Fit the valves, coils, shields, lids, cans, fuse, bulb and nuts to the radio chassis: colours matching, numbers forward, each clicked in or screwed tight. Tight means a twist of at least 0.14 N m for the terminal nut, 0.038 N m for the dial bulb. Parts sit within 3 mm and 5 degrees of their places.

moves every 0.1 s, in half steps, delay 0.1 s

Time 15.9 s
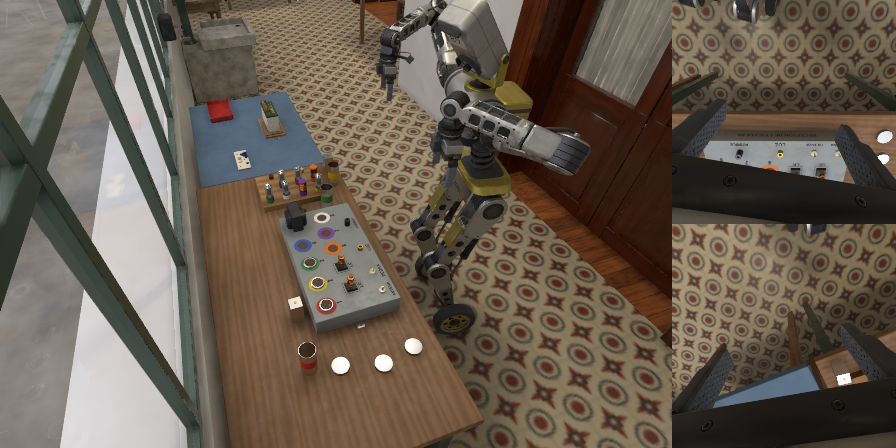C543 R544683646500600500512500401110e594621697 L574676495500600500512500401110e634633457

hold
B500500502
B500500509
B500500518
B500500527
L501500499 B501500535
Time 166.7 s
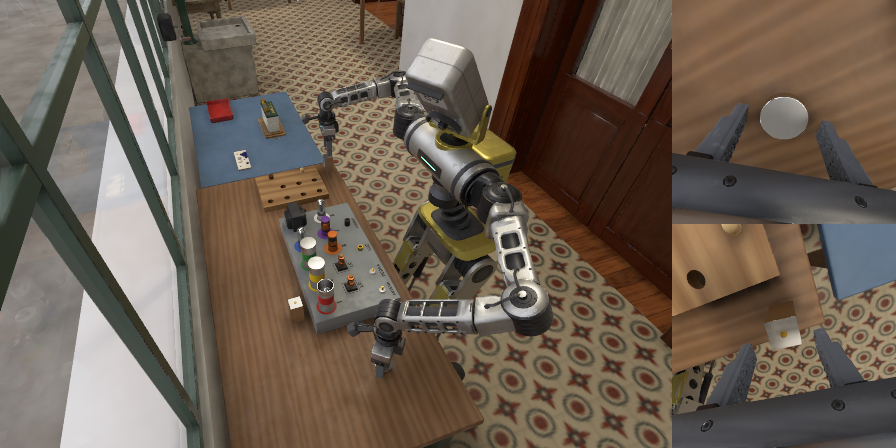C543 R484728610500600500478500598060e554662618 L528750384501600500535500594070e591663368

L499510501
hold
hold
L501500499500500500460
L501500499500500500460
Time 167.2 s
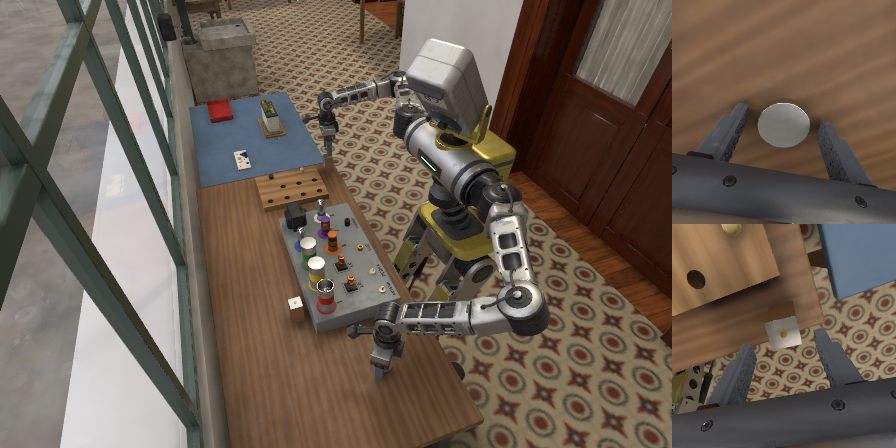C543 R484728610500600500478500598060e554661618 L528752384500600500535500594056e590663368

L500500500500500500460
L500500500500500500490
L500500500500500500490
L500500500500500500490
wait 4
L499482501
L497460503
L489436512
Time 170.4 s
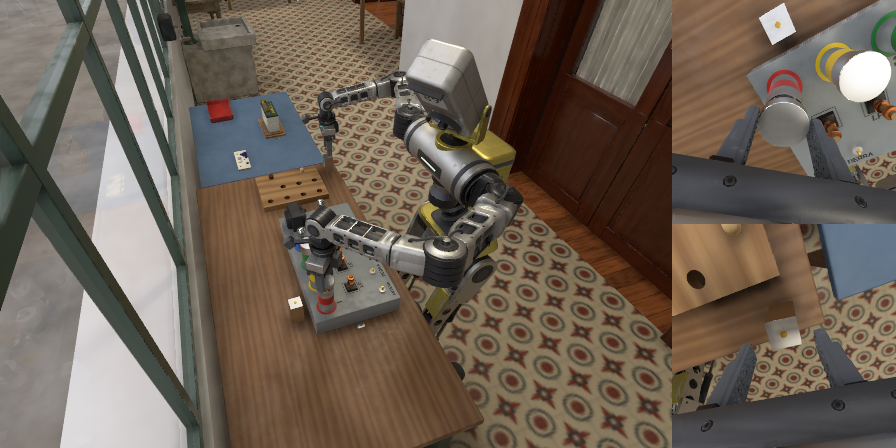C543 R484728610500600500478500598060e554662618 L489711421500600500535500594049e551648385

L500516500500516500500
L500510500500530500500e500500500
L500506500500534500500e499498501
L500506500500530500500
L501508499500506500500
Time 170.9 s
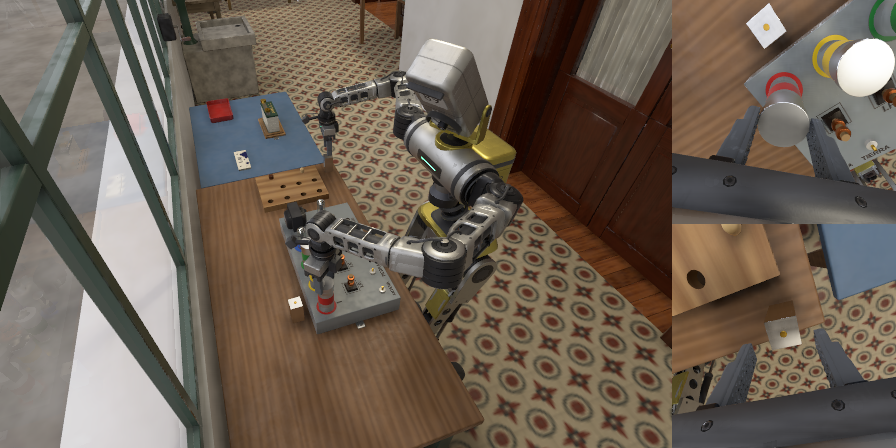C543 R484728610500600500478500598060e554662618 L489713421500600500551500586049e551649385

L501504499500478500500
L501502499499466499500
L501502499499466499500
L500502500500478500500
hold
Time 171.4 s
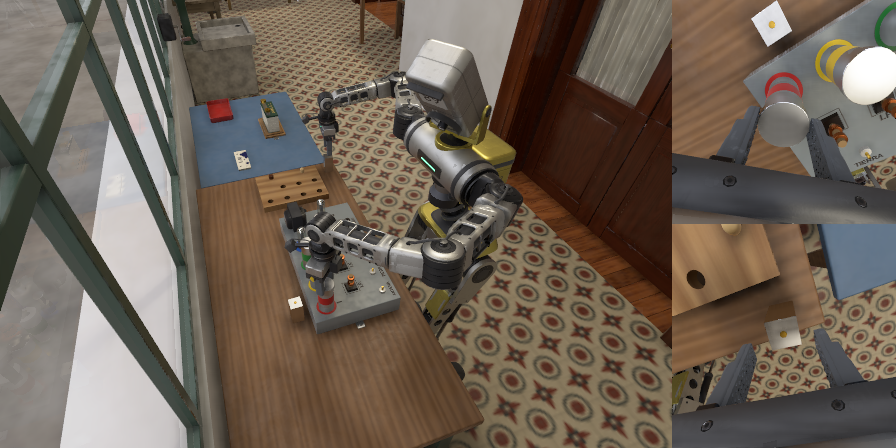C543 R484728610500600500478500598060e554662618 L489715421500600500535500594049e551649385

L500500500
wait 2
L500506500
L500514500
L501518499
L501522499
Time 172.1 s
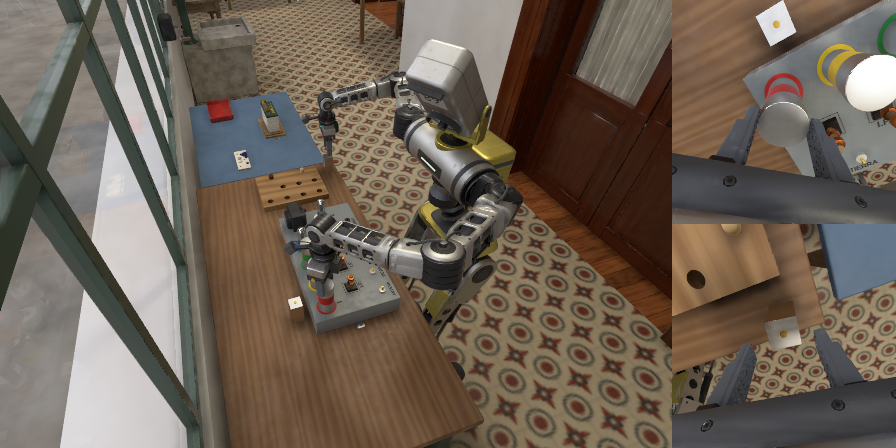C543 R484728610500600500478500598060e554662618 L489715421500600500534500594049e551650385

L501530499
L501536499
hold
hold
L501528499
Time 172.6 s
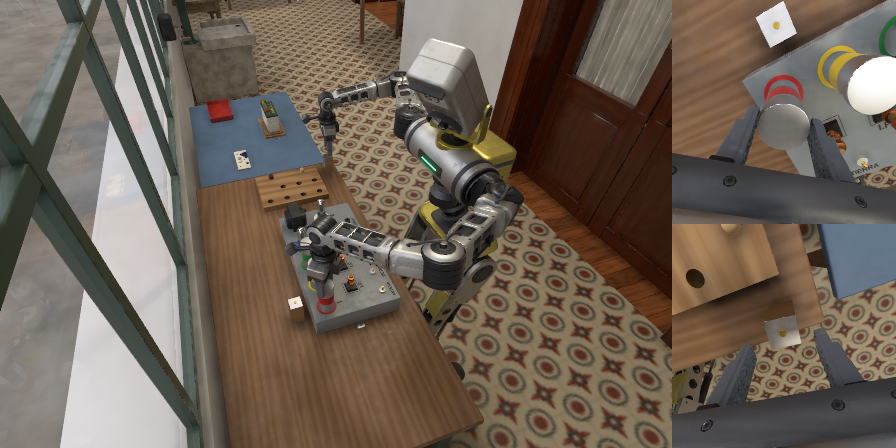C543 R484728610500600500478500598060e554662618 L489717421499600500534500594049e551651385

hold
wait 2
L503516497
L503508497
L501502499
L501498499
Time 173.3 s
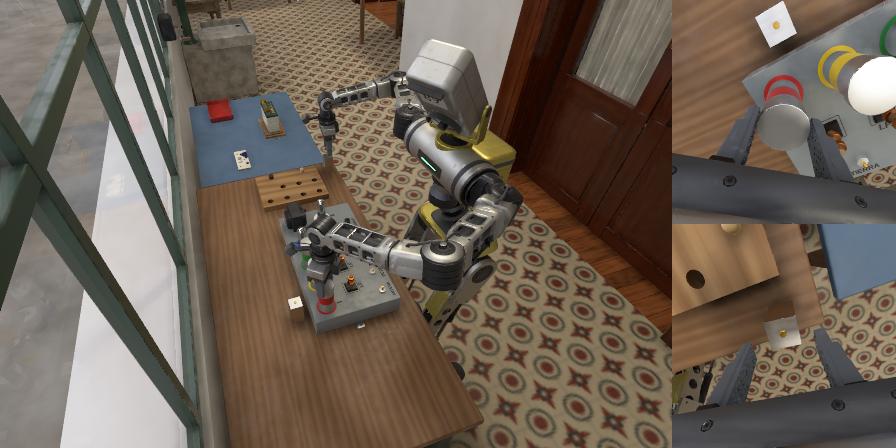C543 R484729610500600500478500598060e554662618 L489717421499600500534500594049e551651385

L501496499
hold
hold
L500502500
hold
hold
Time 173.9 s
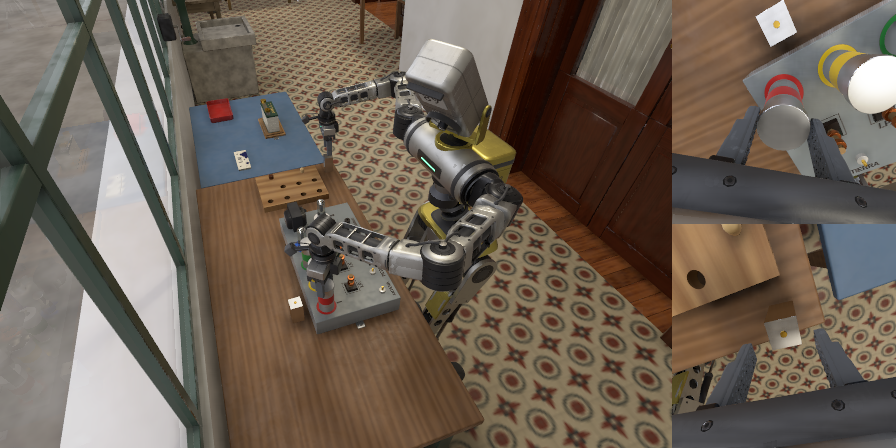C543 R484728610500600500478500598060e554662618 L489717421500600500534500594049e551651385

hold
L501500499500500500521
hold
hold
hold
L500490500
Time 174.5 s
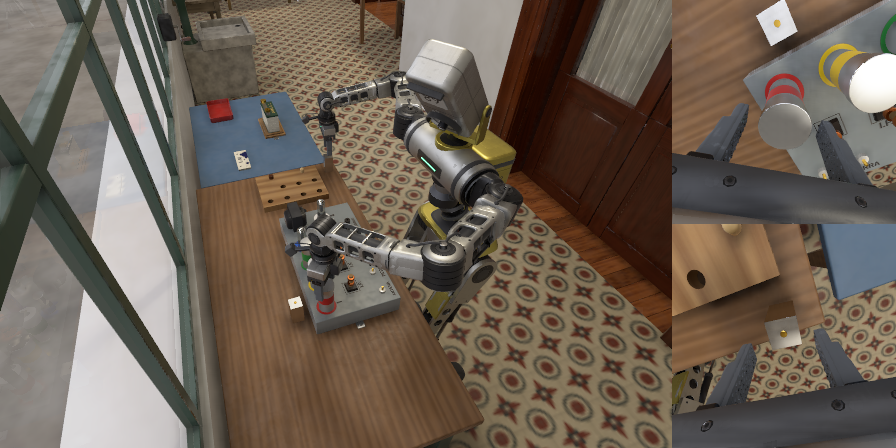C543 R484728610500600500478500598060e554662618 L489717420500600500534500594070e551651384

L501472501
L501470501
L500484500
hold
hold
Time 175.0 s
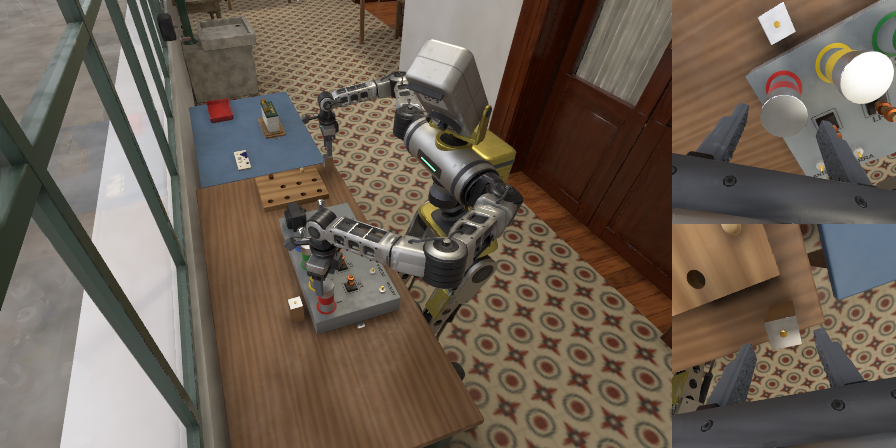C543 R484728610500600500478500598060e554662618 L489712421500600500534500594070e551648385

L500500500499500499462
hold
L500500500500500500500
hold
L500502500
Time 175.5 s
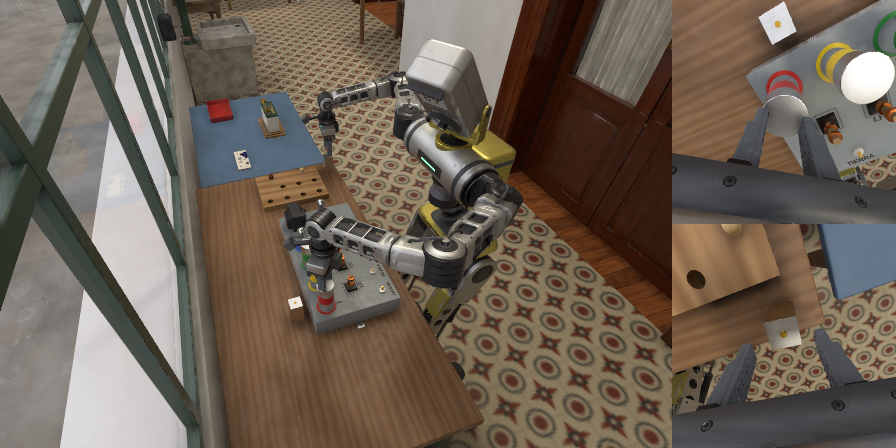C543 R484728610500600500478500598060e554662618 L489712421500600500534500594032e551648385

L500508500
L500514500
L500514500
L500514500
L500520500
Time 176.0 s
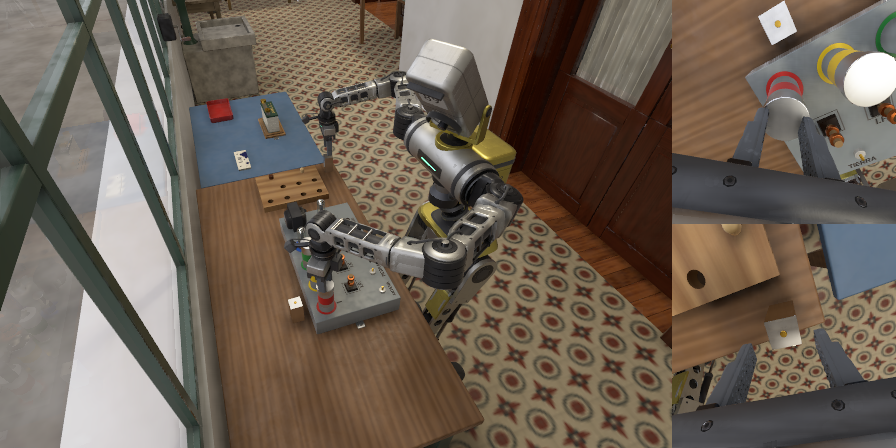C543 R484728610500600500478500598060e554662618 L489713421499600500534500594032e551649385

L500526500
L500532500
L500536500
L500538500
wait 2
L500526500
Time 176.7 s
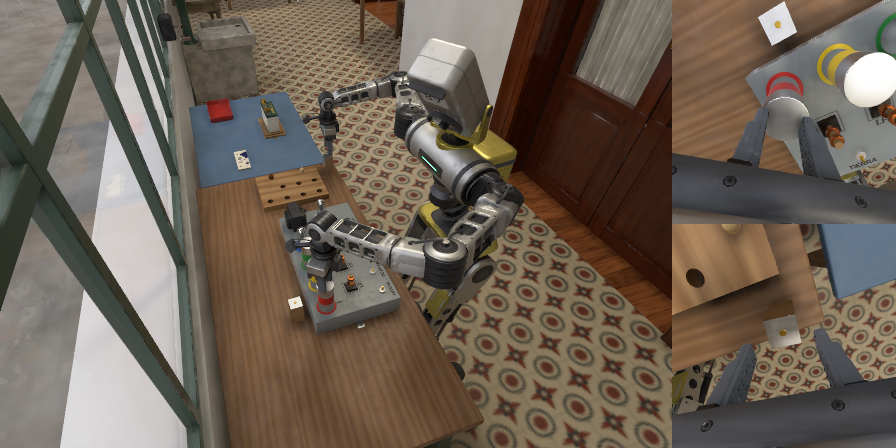C543 R484728610500600500478500598060e554662618 L489714421499600500534500594032e551650385

L500514500
L500502500
L500492500
L500490500
L500494500500500500538
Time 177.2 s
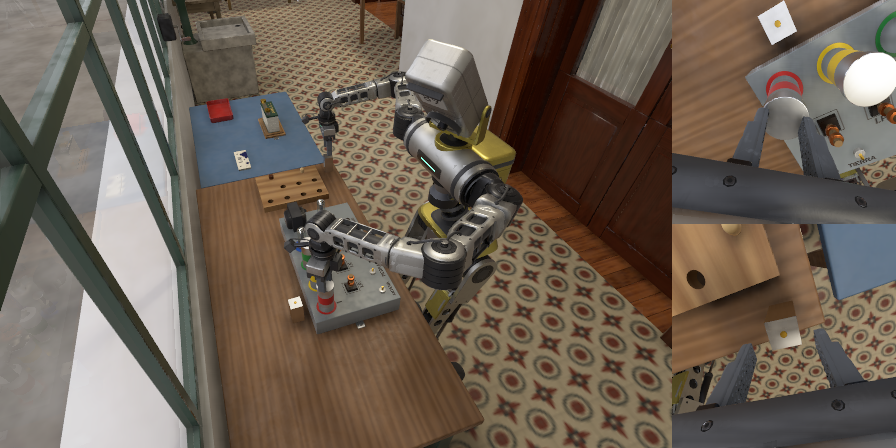C543 R484728610500600500478500598060e554662618 L489713421500600500534500594032e551649385

hold
L500500500
hold
hold
hold
hold
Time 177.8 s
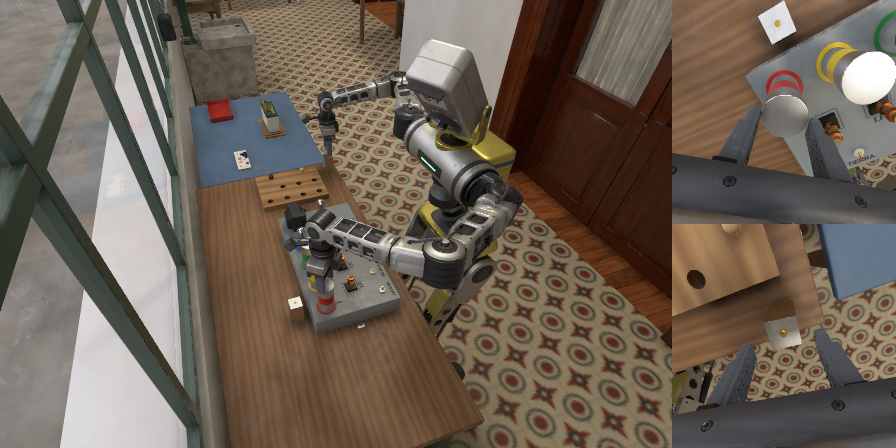C543 R484728610500600500478500598060e554662618 L489712421500600500534500594070e551649385

hold
L500502500
L500508500e499496501
L500514500
L499516501
L500516500
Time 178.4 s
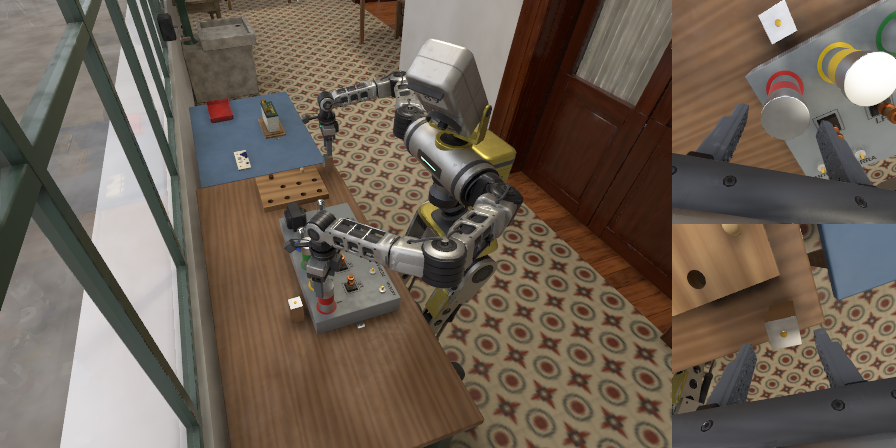C543 R484728610500600500478500598060e554662618 L489714421500600500534500594070e551649385

L500510500
hold
hold
L500500500500500500460
L500500500500500500460
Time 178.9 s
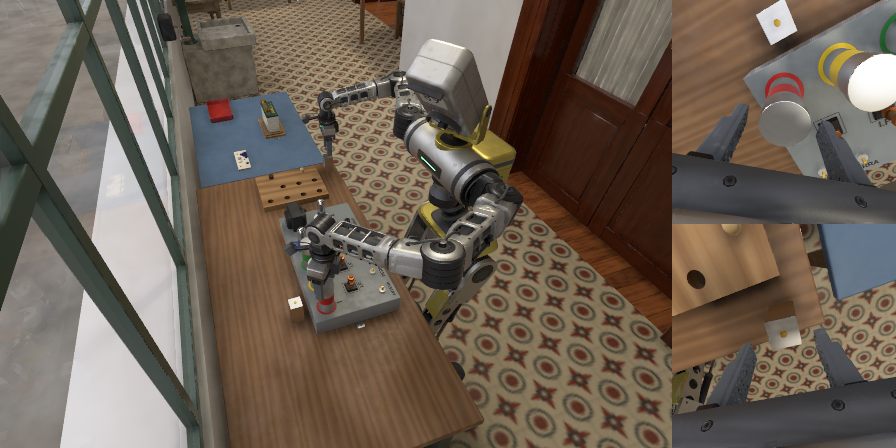C543 R484728610500600500478500598060e554662618 L489716421500600500534500594069e551650385

L500500500500500500460
L499500499500500500490
L500500500500500500490
L500500500500500500490
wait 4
L499504499
hold
L499502499
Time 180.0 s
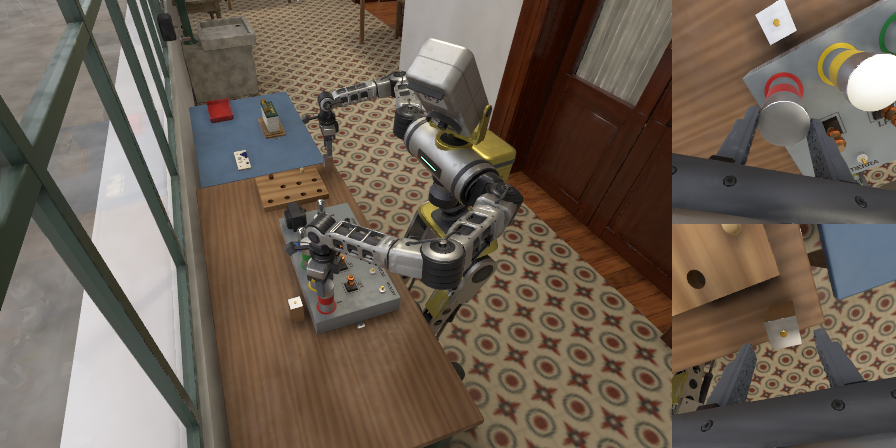C543 R484728610500600500478500598060e554662618 L489716421500600500534500594049e550650385

L501498499
hold
hold
L499498499
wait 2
L499498499499500501521
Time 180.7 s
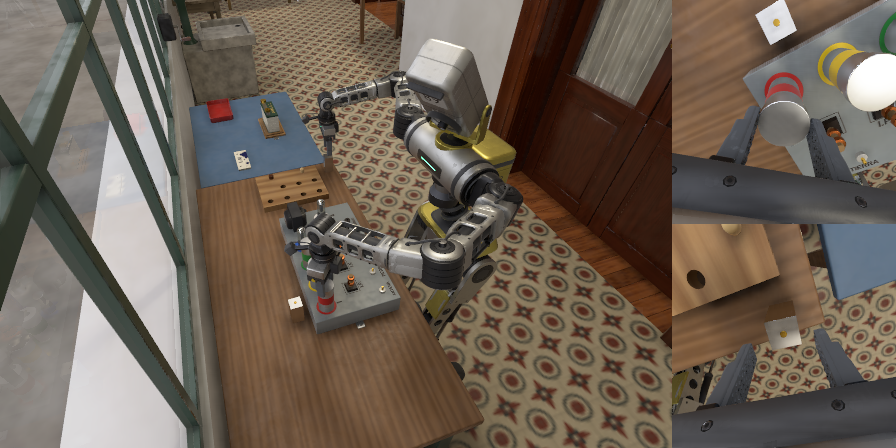C543 R484728610500600500478500598060e554662618 L489716421500600500534500594049e551650385

hold
hold
hold
L501490501
L500470500500496500500
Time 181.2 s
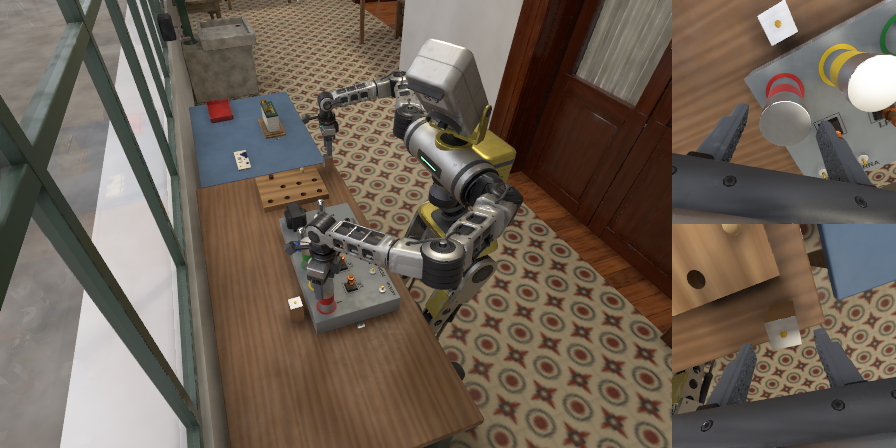C543 R484728610500600500478500598060e554662618 L489715420500600500534501594070e551649385

L489460501500488500500
L469462502503478500500
L453476501501470499500
L448496502500466500500
L451514501499466501490
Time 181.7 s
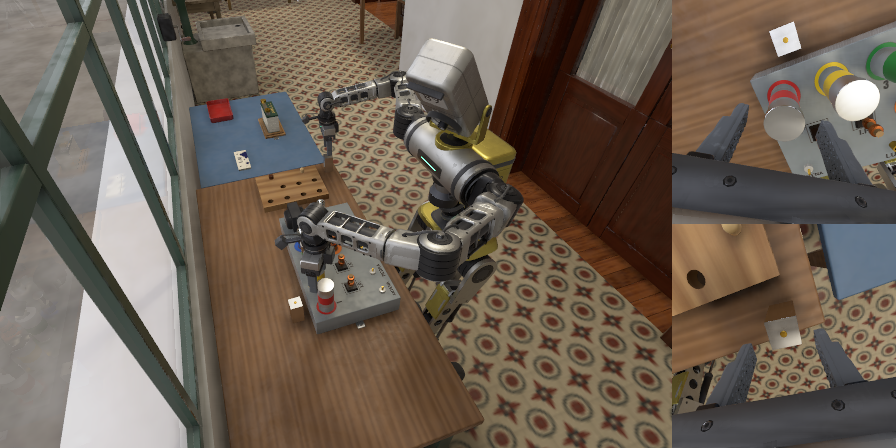C543 R484728610500600500478500598060e554662618 L481707421500600500516500599070e545647390

L453524501500466500500
L457530500500468500500
L462536501500468500500
L469544502499468501500
L476552500499468501500
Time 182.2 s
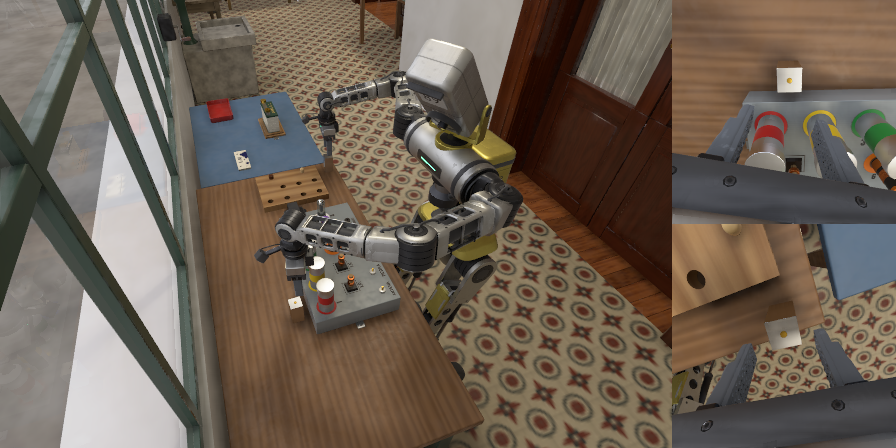C543 R484728610500600500478500598060e554662618 L470715421500600500484500599060e537653399

L484552499500474500500
L492544500500484500500
L497534500499490501500
L500528500
L501518501501500501500
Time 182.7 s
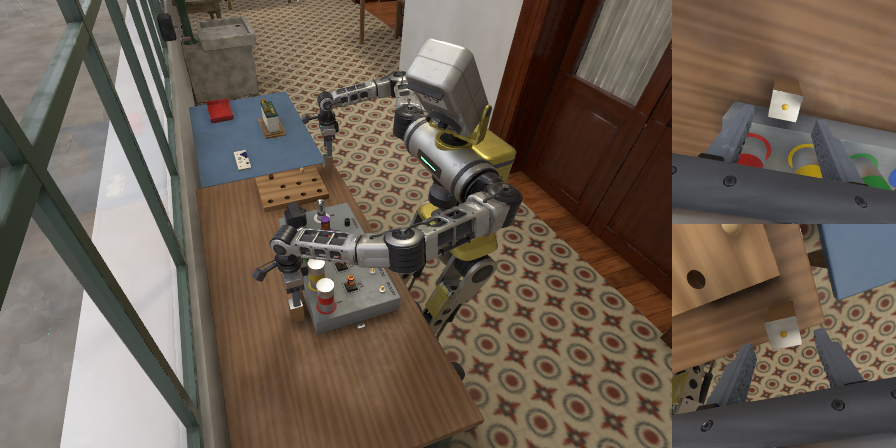C543 R484728610500600500478500598060e554662618 L467726421500600500466500594060e535658402

hold
L500500500
hold
hold
L500514500
L501528501
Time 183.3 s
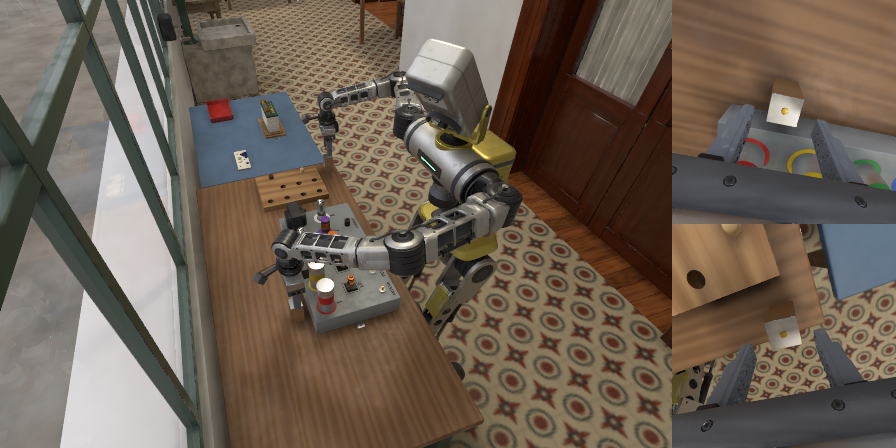C543 R484728610500600500478500598060e554662618 L467729421499600500466500594060e535660401

L500544503499500499500
L499552501
L500548500
L501540499
L500524500
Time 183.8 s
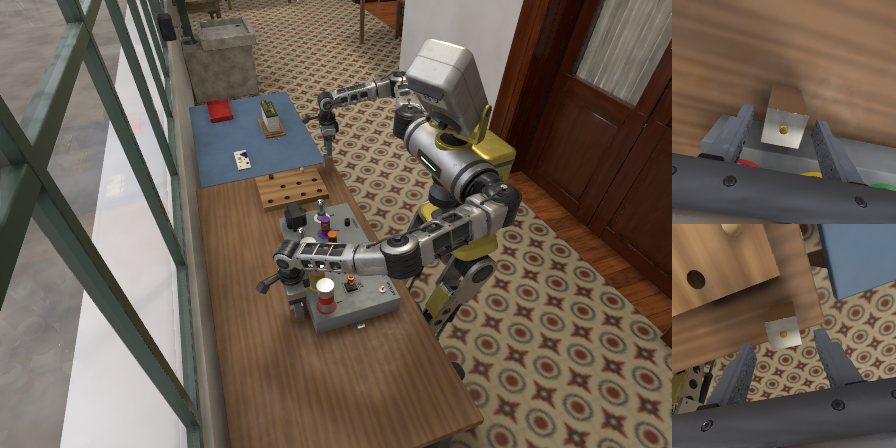C543 R484728610500600500478500598060e554662618 L467741421500600500466500594060e534667404

L499512501
hold
hold
L500500500500500500460
L500500500500500500460
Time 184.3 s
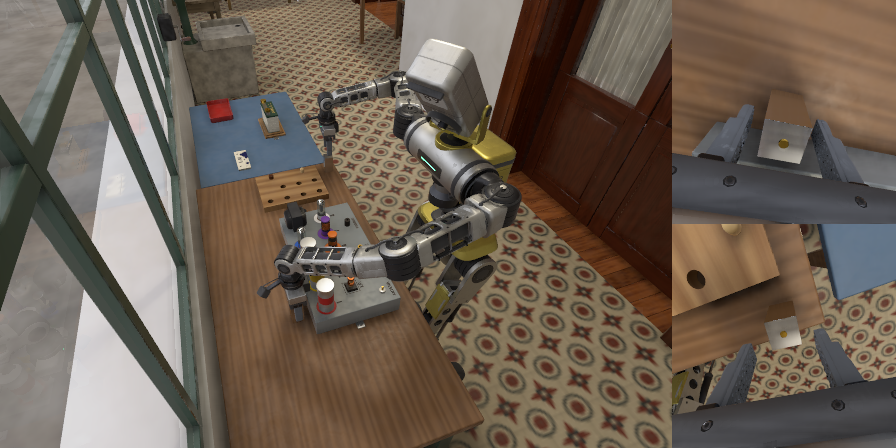C543 R484728610500600500478500598060e554662618 L467744421500600500466500594054e533668404

L500500500500500500461
hold
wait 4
L500482500
L501462499
L503438500
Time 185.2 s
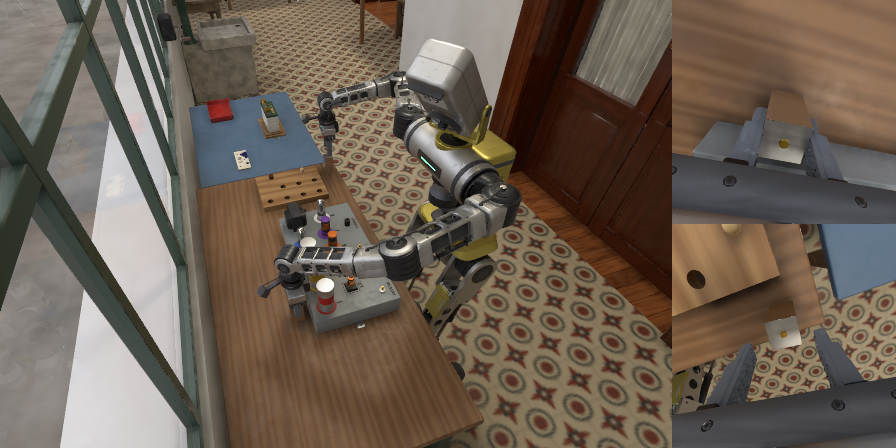C543 R484728610500600500478500598060e554662618 L467741421500600500466500594035e534665403

L504420501
L506406503
L512402505e512442487
L517402508e513440488
L525406511
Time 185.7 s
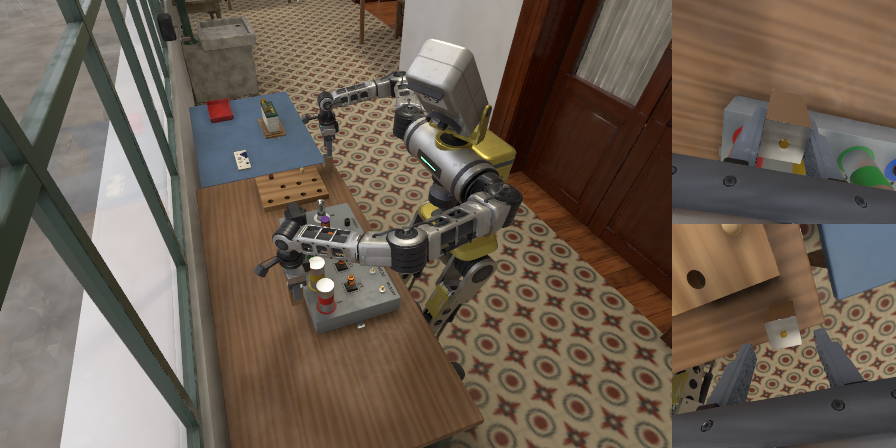C543 R484728610500600500478500598060e554662618 L468720422500600499466500594035e536654400

L539414516
L556426521
L572456527
L585488533
L588516536
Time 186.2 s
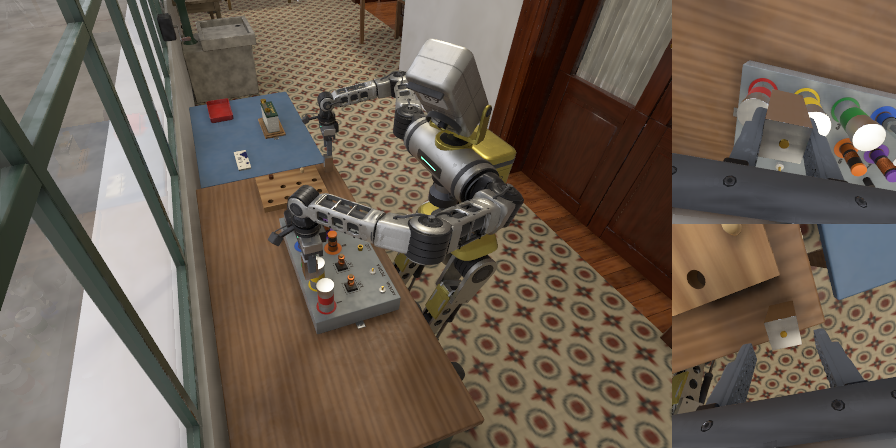C543 R484728610500600500478500598060e554662618 L484699428499600499466500594035e547640391

L587530535
L575536530
L562536523e519500485
L543536517e511502491
L526532513e504512493
